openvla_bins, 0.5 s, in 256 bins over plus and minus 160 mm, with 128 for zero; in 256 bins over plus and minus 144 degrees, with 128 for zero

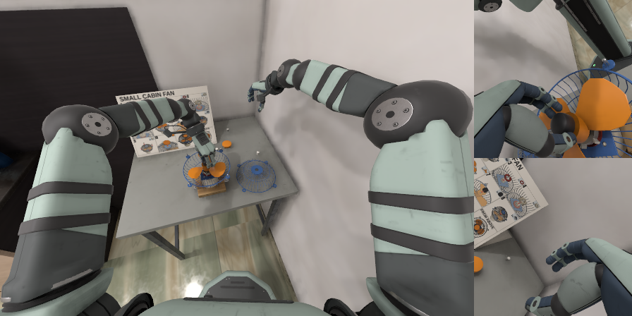R 72 -210 614, -9 50 86, -48 -78 40, 48, tips 13 8 105, 20 69 105, 5 69 105, -9 34 55. L -117 15 605, 0 66 75, -68 -56 48, 30, tips 13 -17 104, 20 -60 105, 5 -60 105, -8 -33 49. Base. Camera 621, 0 -66 -75

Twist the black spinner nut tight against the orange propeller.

127 128 128 128 128 128 154 128 128 128 128 128 128 128 128 128 128 128 128 127 127 129 128 93 89 89 128 128 128 128 129 128 128 128 128 128 128 128 128 128 128
